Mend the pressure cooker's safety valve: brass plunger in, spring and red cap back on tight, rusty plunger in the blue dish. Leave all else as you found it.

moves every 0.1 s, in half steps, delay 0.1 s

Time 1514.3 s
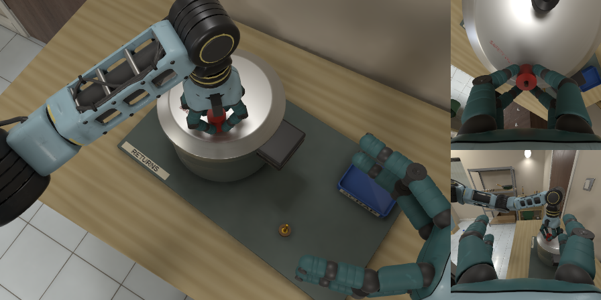C566 R522593277414507551551504586112t519434631i519566631m481566631r481434631e542637195 L488650332500600500598500520016t519516631i519484631m481490631r481510631e425611292

Lt500501500i500501500m500505500r500495500
Lt500497499i500505498m500505498r500496498
Lt500492497i500512495m500511495r500490495
Lt500489495i500516493m500514492r500486492
Lt500492497i500512495m500511494r500490495
Lt499492497m500511494r500489494
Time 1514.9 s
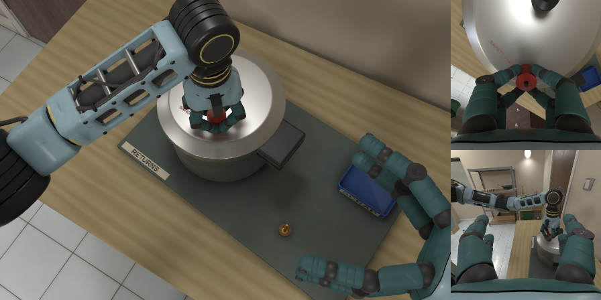C566 R522594277414507551551504586112t519434631i519566631m481566631r481434631e542637195 L488650332500600500598500520011t519513630i519487631m481496630r481505630e425611291

Li500513495m500507497r500492497
Lt499492497
Lt500491497i500514495
Li500514494m500508496r500492496
hold
Lm500510495r500490494
Li500515494m500510494r500489494
Lm500511494
Lt500495498i500508497m500505497r500494497
Lt499500500i500499500m500500501r500500501
Lt500502500i500498500m500498500r500502500
Lt500504500i500496500m500496500r500504500
Lt500504500i500496500m500495500r500505500
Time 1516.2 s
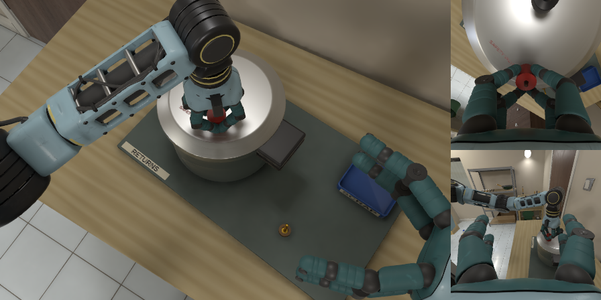C566 R522593277414507551551504586112t519434631i519566631m481566631r481434631e542637195 L488650332500600500598500520015t519515631i519485631m481496630r481505630e425611292

hold
Lt500501500i500499500m500496500r500504500
Lt500498500i500502500m500498500r500502500
hold
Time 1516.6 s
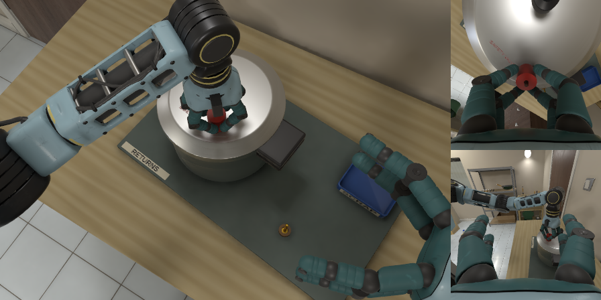C566 R522593277414507551551504586112t519434631i519566631m481566631r481434631e542637195 L488650332500600500598500520018t519517631i519483631m481491629r481510630e425611291

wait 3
Lt499496500i500505500m500501501r500498501
hold
Lt499501500i500502500m500502501r500497501
Li500499500m500503501r500496501
Lt500501500m500504501r500495500
Lt500498500i500504499m500501500r500497499
Lt500493498i500511496m500507496r500492495
Lt500491497i500515494m500511493r500488493
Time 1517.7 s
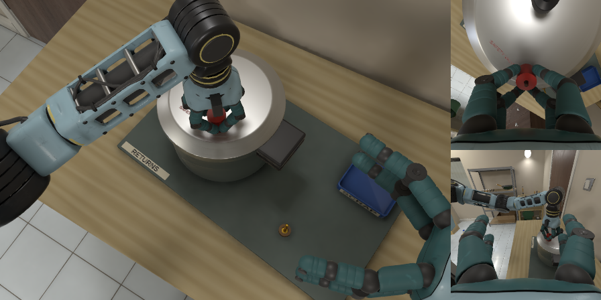C566 R522593277414507551551504586112t519434631i519566631m481566631r481434631e542637195 L488650332500600500598500520013t519515631i519486631m481494631r481507631e425611292

Lm500511494
Lt500492497r500488494
Li500513495
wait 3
Lt500495498i500510496m500508496r500491496
Lt500498500i500503499m500503499r500497499
Lt500501500i500499500m500499500r500501500
Lt500503500i500497500m500497500r500503500
Lt500504500i500496500m500496500r500504500
hold
Lt500502500m500497500
Lt500498500i500500499
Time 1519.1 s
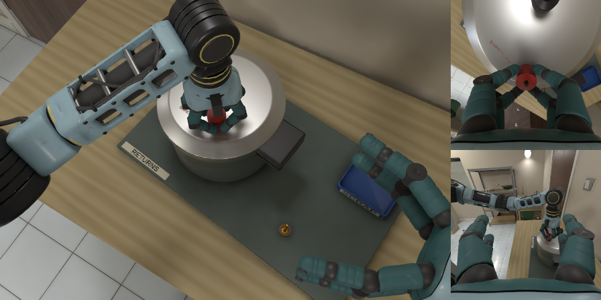C566 R522593277414507551551504586112t519434631i519566631m481566631r481434631e542637195 L488650332500600500598500520021t519519631i519482631m481490630r481511631e425611292

Li500501500
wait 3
Lt500496500i500505500m500503501r500496500
hold
Lt500501500i500505500m500504501r500496500
Li500499500m500505500r500495500
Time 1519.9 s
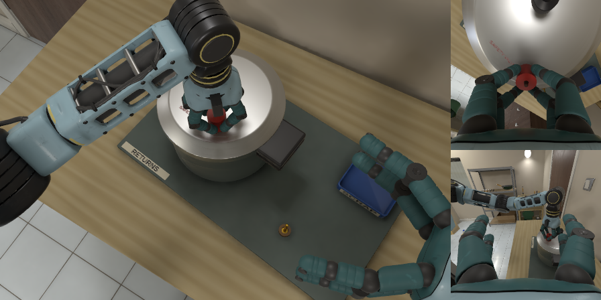C566 R522593277414507551551504586112t519434631i519566631m481566631r481434631e542637195 L488650332500600500598500520015t519517631i519485632m481492632r481508631e425611292

Lt500497499i500504499m500503499r500497499
Lt500491498i500510496m500508496r500492496
Lt500489497i500514494m500510494r500489494
Lm500510495r500489494
Li500514495m500511495r500489495
Lr500489495
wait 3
Lt499494498i500510496m500508496r500492496
Lt500498499i500503499m500503499r500497499
Lt500501500i500499500m500499500r500501500
Lt500503500i500497500m500497500r500503500
Lt500505500i500495500m500495500r500505500
Lt500505500i500495500m500489500r500511500
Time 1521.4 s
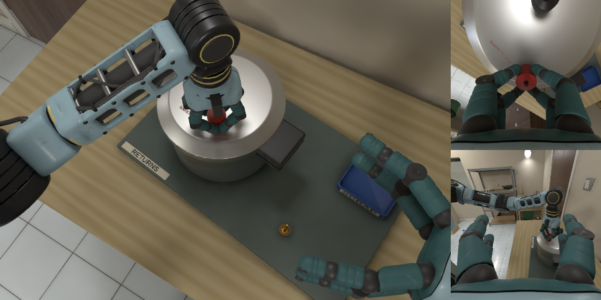C566 R522593277414507551551504586112t519434631i519566631m481566631r481434631e542637195 L488650332500600500598500520016t519516631i519484631m481492631r481508631e425611292

Lt499504500m500487500r500512500
Lt499499500i500500499m500492500r500508500
Lm500497500r500502500
Lt500498500i500501500m500501500
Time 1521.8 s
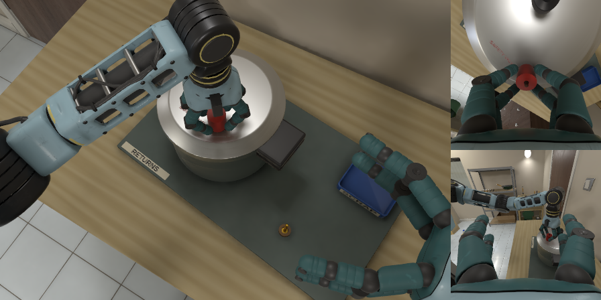C566 R522593277414507551551504586112t519434631i519566631m481566631r481434631e542637195 L488650332500600500598500520021t518519631i519481631m481481631r481519631e425611292

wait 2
Lt500495500i500505500m500504500r500496500
hold
Lt500495500i500505500m500504500r500496500
Lt500501500m500504500r500496500
